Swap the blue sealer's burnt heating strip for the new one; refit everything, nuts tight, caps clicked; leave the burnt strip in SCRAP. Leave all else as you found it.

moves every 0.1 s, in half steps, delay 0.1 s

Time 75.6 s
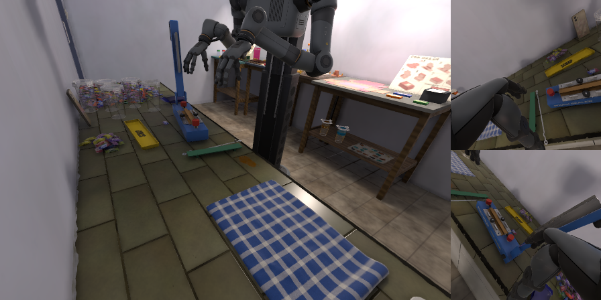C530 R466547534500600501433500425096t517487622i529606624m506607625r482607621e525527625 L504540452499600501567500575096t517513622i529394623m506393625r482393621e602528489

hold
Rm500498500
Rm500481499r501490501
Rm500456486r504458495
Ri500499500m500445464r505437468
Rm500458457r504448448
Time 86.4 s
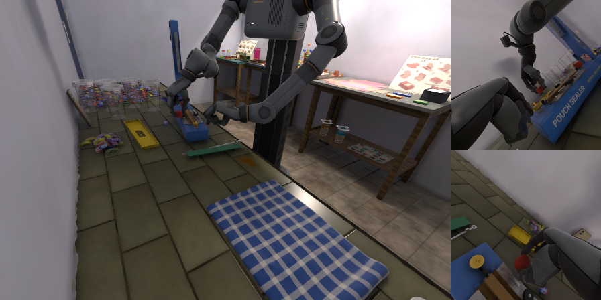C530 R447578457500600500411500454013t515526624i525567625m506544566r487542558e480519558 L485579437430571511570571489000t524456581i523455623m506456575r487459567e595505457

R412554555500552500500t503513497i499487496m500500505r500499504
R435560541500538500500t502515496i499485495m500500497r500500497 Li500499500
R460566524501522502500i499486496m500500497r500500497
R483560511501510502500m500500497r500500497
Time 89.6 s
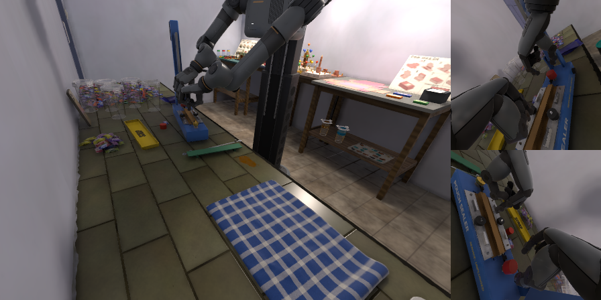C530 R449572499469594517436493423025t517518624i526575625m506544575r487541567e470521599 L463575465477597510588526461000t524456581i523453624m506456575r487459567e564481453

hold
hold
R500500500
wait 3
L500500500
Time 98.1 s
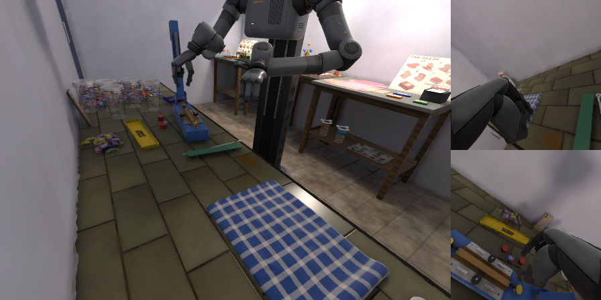C530 R455552483499600502406500465015t517525624i525569625m506543575r487540567e477525579 L517555416490594468527534590000t524456581i524453624m506456575r487459567e618517471

hold
hold
R500500500
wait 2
R503498501
hold
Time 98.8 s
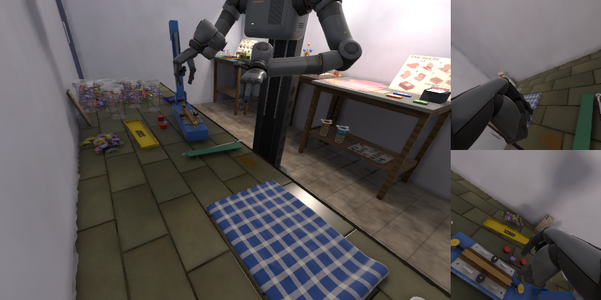C530 R456551482500600500407500464015t517525624i525569625m506543575r487540567e477525579 L517555416490594468527534590000t524456581i524453624m506456575r487459567e618517471

hold
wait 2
B500500504
B500500511
B500500520
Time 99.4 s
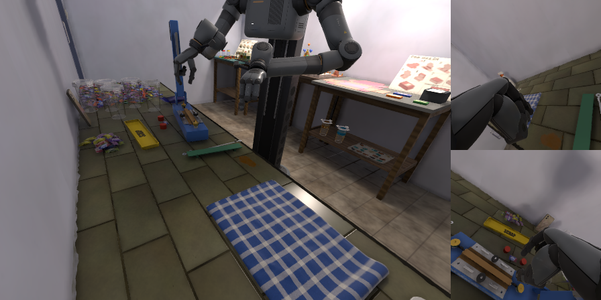C530 R457550482500600500407500463015t517525624i525569625m506543575r487540567e477525579 L517555415490594468527534590000t524456581i524453624m506456575r487459567e618517471

L504500499 B500500528
B500500535
B500500542
R502500499 B500500548
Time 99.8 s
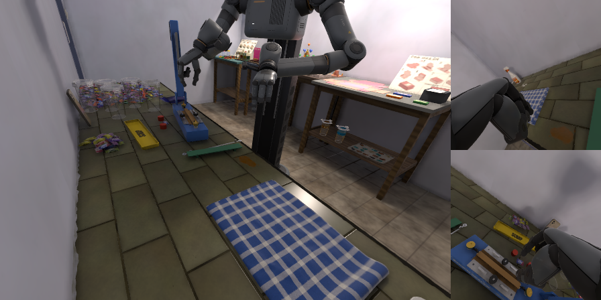C530 R464550474500600500410500457015t517525624i525569625m506543575r487540567e476525572 L529555412493594467520534592000t524456581i524453624m506456575r487459567e626517475

B500500554
L502500499 B500500559
R502498499 B500500565
L503500501 B500500570
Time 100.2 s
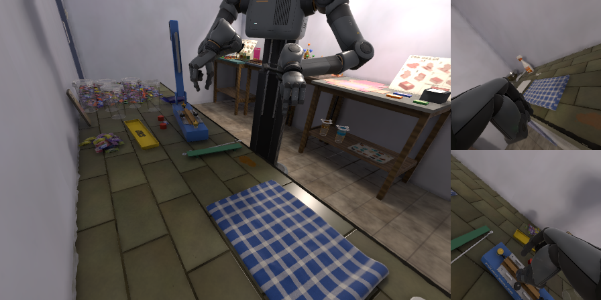C530 R480551458500600500418500443015t517525624i525569625m506543575r487540567e477525557 L554555407498594466505534594000t524456581i524453624m506456575r487459567e640517484

B500500574
R502500499 L503500501500498500500 B500500577
B500500580
B500500584
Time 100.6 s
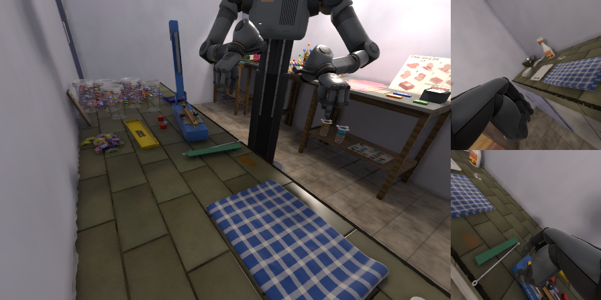C530 R506550441500600500432500427015t517525624i525569625m506543575r487540567e482525537 L589555408505594467485534593000t524456581i524453624m506456575r487459567e656517501

B500500585
B500500586
B500500586
B500500586
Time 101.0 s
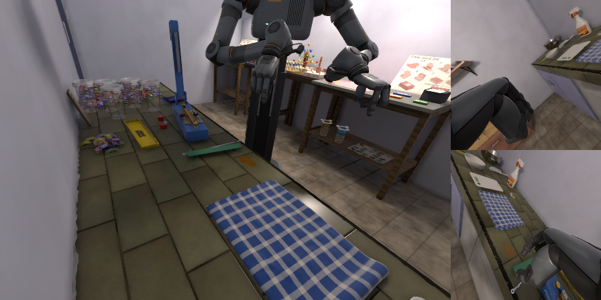C530 R544551428500600500455500411015t517525624i525569625m506543575r487540567e496525511 L634555420515594470459534585000t524456581i524453624m506456575r487459567e673517532

B500500584
B500500583
B500500580
B500500577
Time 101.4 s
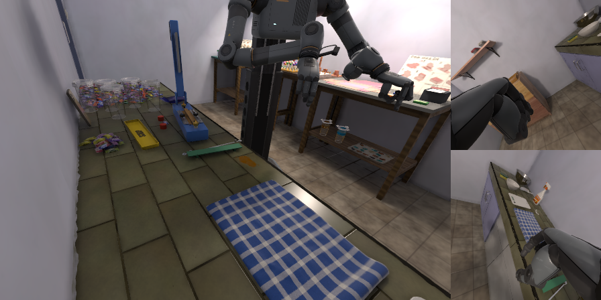C530 R576550426500600500476500403015t517525624i525569625m506543575r487540567e508525498 L665555437521594473441534574000t524456581i524453624m506456575r487459567e678517551

B500500573
B500500569
B500500564
R498500501 L497498499 B500500558
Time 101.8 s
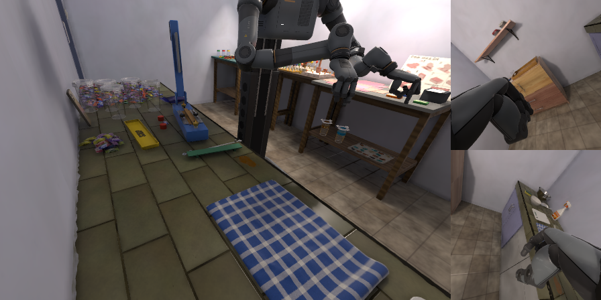C530 R610550432500600500500500400015t517525624i525569625m506543575r487540567e529525484 L694555464527594479425534557000t524456581i524453624m506456575r487459567e679517580

B500500552
R497500499 B500500546
L499500498 B500500540
L499500498 B500500532
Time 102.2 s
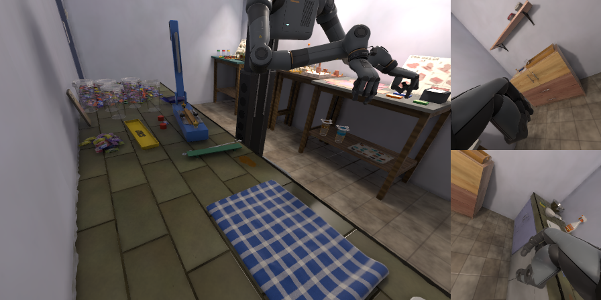C530 R628551438500600500514500401015t517525624i525569625m506543575r487540567e539525480 L707555482529594483418534546000t524456581i524453624m506456575r487459567e677517593

B500500525
R497500499 B500500517
L497500497500502500500 B500500510
R497500499 B501500503
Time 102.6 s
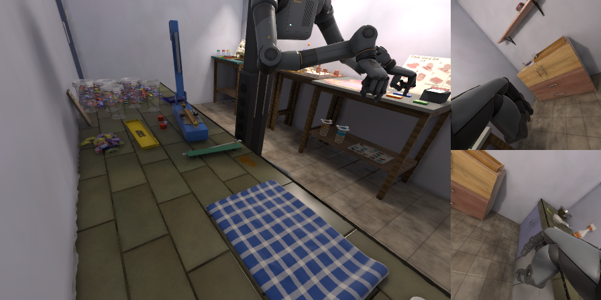C530 R638551443500600500522500402015t517525624i525569625m506543575r487540567e546525478 L714555493530594485415534540000t524456581i524453624m506456575r487459567e674517601

B506500499
B515500497
B525500495
B534500493
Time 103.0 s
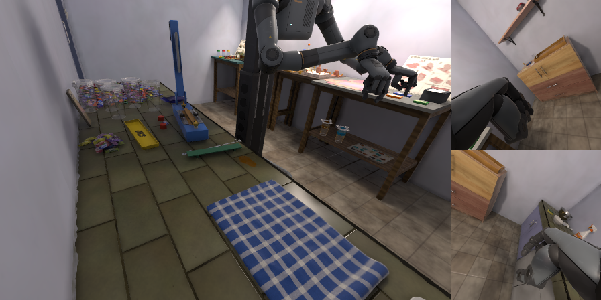C530 R640550441500600500522500402015t517525624i525569625m506543575r487540567e549525474 L715554490531594485415534540000t524456581i524453624m506456575r487459567e678517597

R504504494 B542500491
L503502497 B548499491
B555499490
B560499490
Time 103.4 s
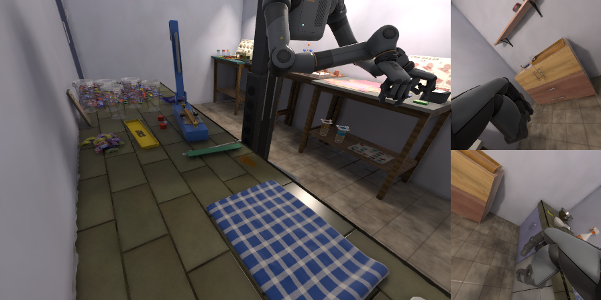C530 R648550427500600500520500402015t517525624i525569625m506543575r487540567e557525463 L724555475530594485416534542000t524456581i524453624m506456575r487459567e688517583

B565499491
B567499490
B570499489
B571499489
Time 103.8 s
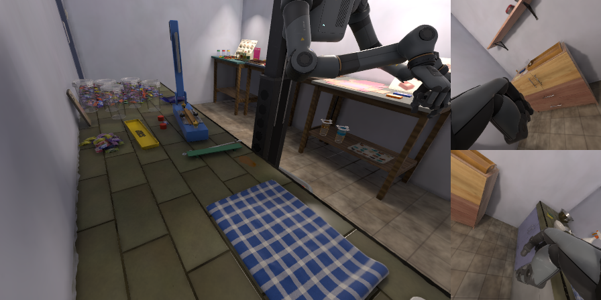C530 R662550400500600500516500401015t517525624i525569625m506543575r487540567e574525437 L740555445529594484417534545000t524456581i524453624m506456575r487459567e710517551

B570499489
B569499489
B566499489
B562499490
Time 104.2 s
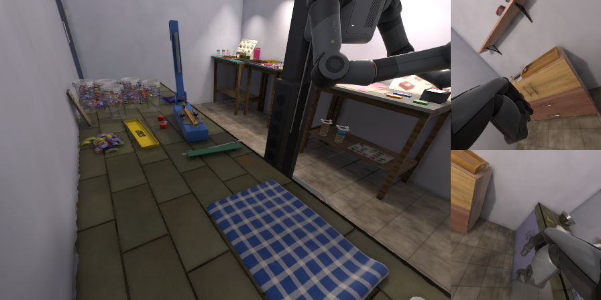C530 R675551373500600500513500401015t517525624i525569625m506543575r487540567e588525413 L755555415529594483419534548000t524456581i524453624m506456575r487459567e728517523

B557500491
B551500492
B544500493
B536500493
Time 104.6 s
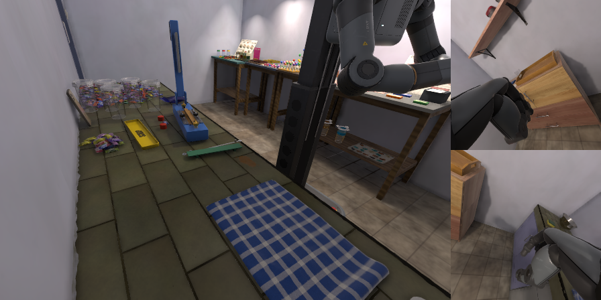C530 R685551351500600500510500401015t517525624i525569625m506543575r487540567e598525395 L766555392528594482420533550000t524456581i524453624m506456575r487459567e740517502

B528500495
B519500496
B510500498
B503500497
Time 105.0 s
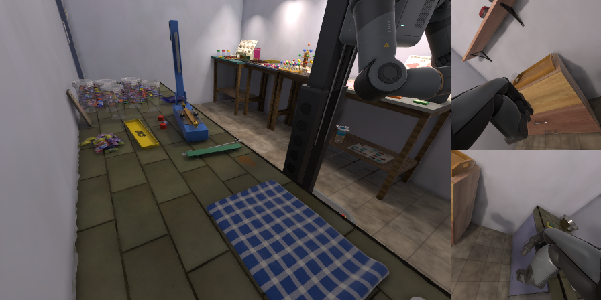C530 R689551341500600501509501400015t517525624i525569625m506543575r487540567e602525388 L770555380528594482421533551000t524456581i524453624m506456575r487459567e745517493

B500500492
B500500484
B500500476
R499502496 B500500468
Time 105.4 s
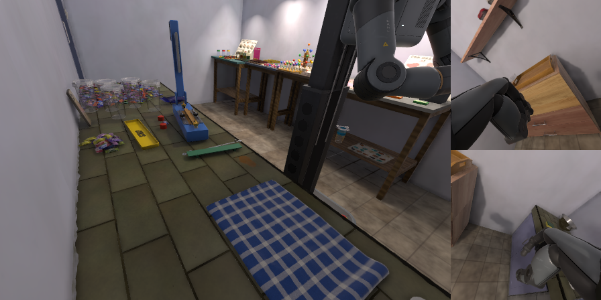C530 R685550341500600500506500400015t517525624i525569625m506543575r487540567e599525390 L767555377528594480422534553000t524456581i524453624m506456575r487459567e746517489

L499500496 B500500461
B500500453
B500500447
L497500499 B500500441
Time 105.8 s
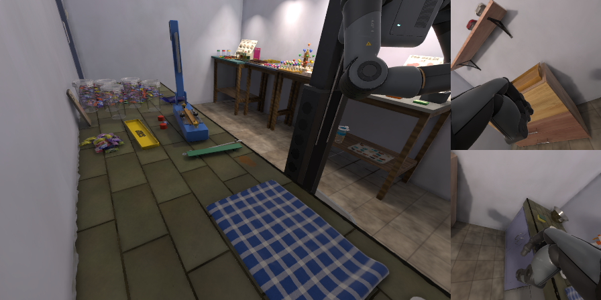C530 R668550335500600500494500400015t517525624i525569625m506543575r487540567e587525396 L754555362525594477430534562000t524456581i524453624m506456575r487459567e747517474

R497500499 B500500436
B500500431
B500500426
L498498501 B500500423
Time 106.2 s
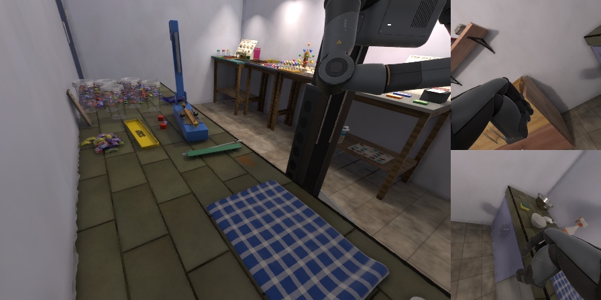C530 R644550332500600500477500403015t517525624i525569625m506543575r487540567e576525404 L734555344521594474441534573000t524456581i524453624m506456575r487459567e746517458

B500500419
R498500501 B500500417
L498500501 B500500415
B500500415
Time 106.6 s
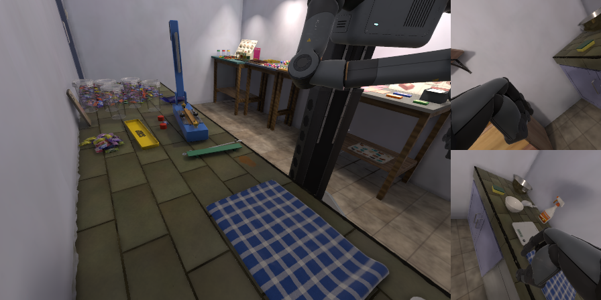C530 R606551336500600500452500412015t517525624i525569625m506543575r487540567e558525425 L695555323513594469462534586000t524456581i524453624m506456575r487459567e736517427

B500500414
B500500415
B500500416
B500500419
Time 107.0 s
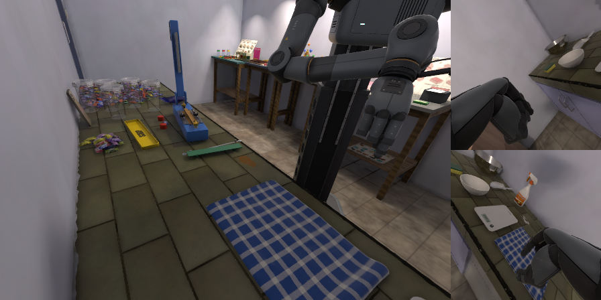C530 R572551348500600500432500427015t517525624i525569625m506543575r487540567e548525447 L655555313505594467485534593000t524456581i524453624m506456575r487459567e721517404

B500500423
B500500427
B500500431
B500500436
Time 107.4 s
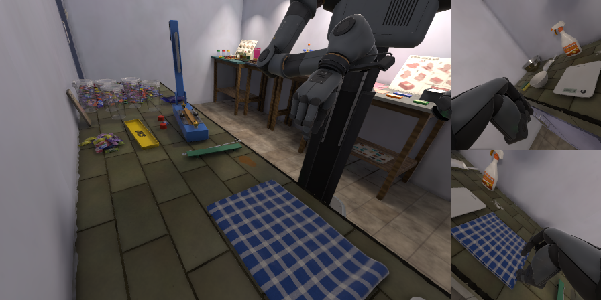C530 R548551364500600500418500442015t517525624i525569625m506543575r487540567e545525462 L623555313498594466504534594000t524456581i524453624m506456575r487459567e707517391

B500500442
R502500499 L502500499 B500500449
B500500455
B500500462
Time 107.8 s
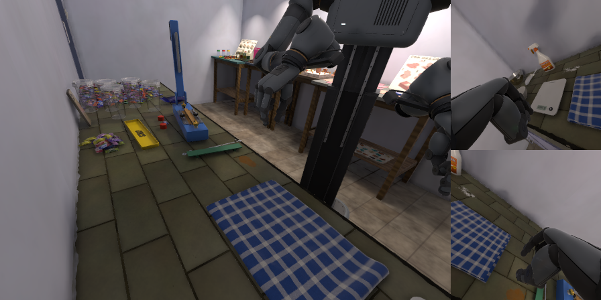C530 R528551383500600500409500459015t517525624i525569625m506543575r487540567e544525482 L592555319492594467522534591000t524456581i524453624m506456575r487459567e688517378

R502498499 B500500470
L502500499 B500500478
B500500486
R501500497 L504498499 B500500493
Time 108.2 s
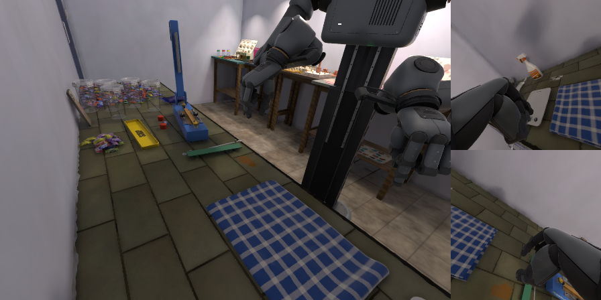C530 R522550392500600500406500466015t517525624i525569625m506543575r487540567e545525488 L580555323489594468529534589000t524456581i524453624m506456575r487459567e682517375

hold
L502500499
hold
hold
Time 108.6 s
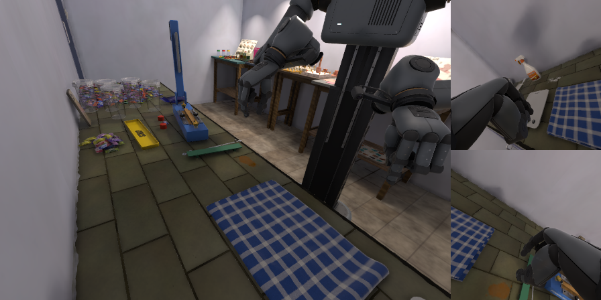C530 R521550393500600500405500467015t517525624i525569625m506543575r487540567e545525489 L578555324489594468531534589000t524456581i524453624m506456575r487459567e681517375

hold
R500506500e500506500 L500506500e500506500
R500518500e500518500 L500518500e500518500
R500534500e500534500 L500534500e500534500
R500546500e501544502 L500546500e500544500
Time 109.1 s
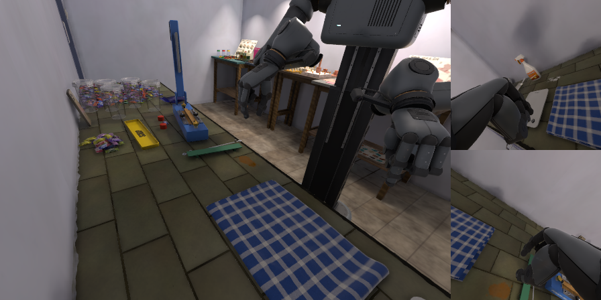C530 R521552393500600500405500467015t517525624i525569625m506543575r487540567e545527489 L578557324489594468530534589000t524456581i524453624m506456575r487459567e681519375

R500556500e503548503 L500556500e499548503
R500552500e503544501 L500552500e499546503
R500544500e500542500 L500544500e500542500
R501540502e500542500 L500540500e500542500
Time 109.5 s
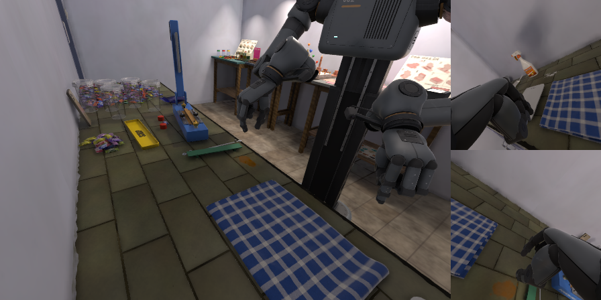C530 R521565393500600500405500467015t517525624i525569625m506543575r487540567e545539489 L578569324489594468530534589000t524456581i524453624m506456575r487459567e681531375

R501540502e500542500 L500540500e500542500
R500540500e500542500 L500540500e500542500
R498540501e498542501 L498540501e500542500
R498536501e497542499 L498536501e499542498
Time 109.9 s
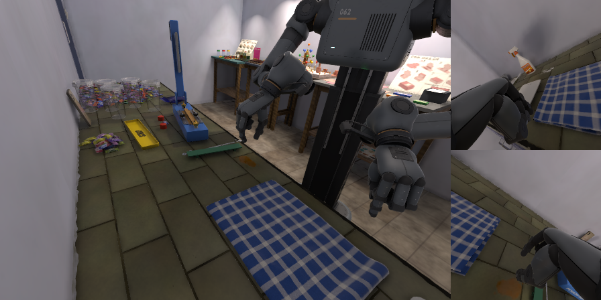C530 R521573393500600500405500467015t517525624i525569625m506543575r487540567e545548489 L578578324489594468530534589000t524456581i524453624m506456575r487459567e681540375

R500526500e497538497 L501526502e501538497
R502512499 L502512499
hold
hold
